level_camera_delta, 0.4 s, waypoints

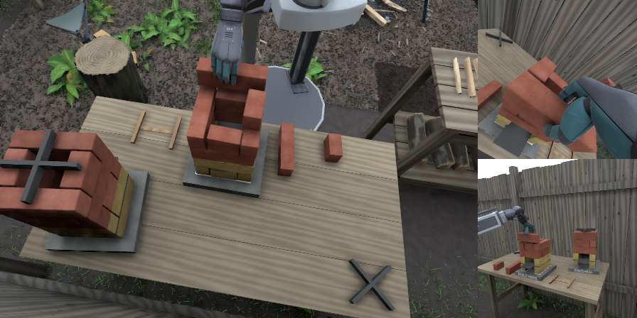R 9 622 581, 1 100 0, -16 0 -99, 44, tips 15 17 122, 22 76 123, 4 77 123, -13 77 119, -28 77 107. Base. Camera 990, 4 90 44, 100 -4 0

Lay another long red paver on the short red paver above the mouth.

R501504490500502501486t501534488i500481497m501489497r500496499l500498500 B500500500
